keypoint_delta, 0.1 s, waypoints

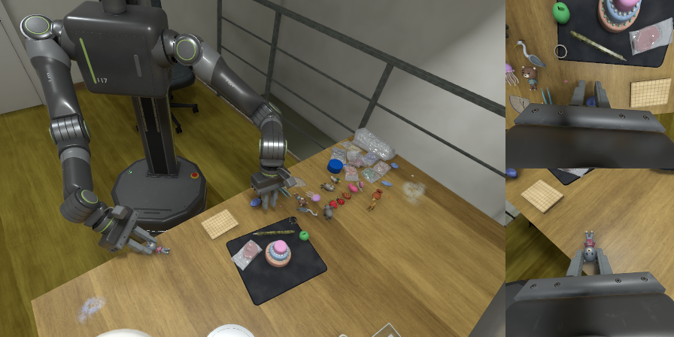R -226 743 395, 70 71 -9, -13 0 -99, 25. L 116 704 537, 7 98 -17, -90 -1 -44, 18. Camera 1510, 7 71 70, 100 -9 0

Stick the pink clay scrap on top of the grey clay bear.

R500501500499499496500499505 L539504515508502511496502529
